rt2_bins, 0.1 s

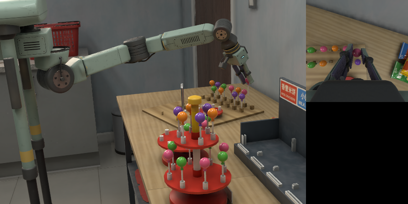R 993 17 148, 48 15 -86, 30 -95 0, 22. Base. Camera 358 -1520 544, 14 95 -28, 98 -17 -6

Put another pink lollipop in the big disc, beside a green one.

0 113 123 138 128 128 124 218 128 128 128
